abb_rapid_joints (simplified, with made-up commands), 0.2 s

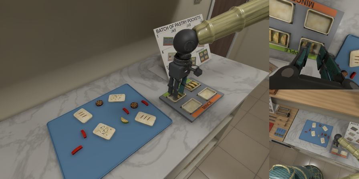R joints 122 52 49 119 -79 -68 -124, 641 -250 63, 1 1 -100, -5 100 1, 29. Torso joints 615. Base. Camera 333 173 499, 64 -41 -65, -57 -82 -6
MoveAbsJ [122.4,51.7,48.8,119.2,-79.3,-67.7,-124.4], v10, fine, tool0;
g_MoveTo 29.1;
Set_torso [615.1];
Set_base [0.0,0.0,0.0];

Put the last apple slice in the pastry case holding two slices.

MoveAbsJ [121.1,46.8,51.2,118.5,-78.3,-67.2,-123.9], v300, fine, tool0;
